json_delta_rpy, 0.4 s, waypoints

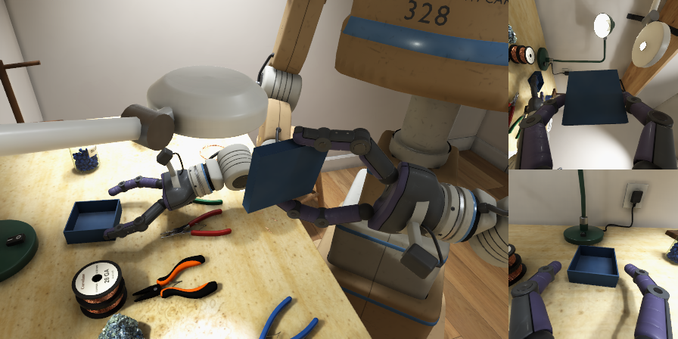R 480 -463 36, 64 -71 -27, -74 -67 0, 98, tips 0 -58 146, 0 57 147. L 503 -129 253, 28 -95 14, 10 18 98, 79, tips 0 50 146, 0 -46 146. Camera 802 -35 470, -74 -35 -57, -46 89 4

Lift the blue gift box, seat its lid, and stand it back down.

{"right": {"position": {"x": 4.7, "y": -6.6, "z": -25.7}, "rotation": {"roll": 0.5, "pitch": 0.4, "yaw": 0.1}, "grip": 0.70, "thumb": {"thumb_x": 0.0, "thumb_y": 5.5, "thumb_z": 0.4}, "index": {"index_x": 0.0, "index_y": -9.0, "index_z": 0.3}}, "left": {"position": {"x": -0.2, "y": 0.0, "z": 0.2}, "grip": 0.51, "thumb": {"thumb_x": 0.0, "thumb_y": -10.9, "thumb_z": -0.3}, "index": {"index_x": 0.0, "index_y": 19.0, "index_z": -1.7}}}
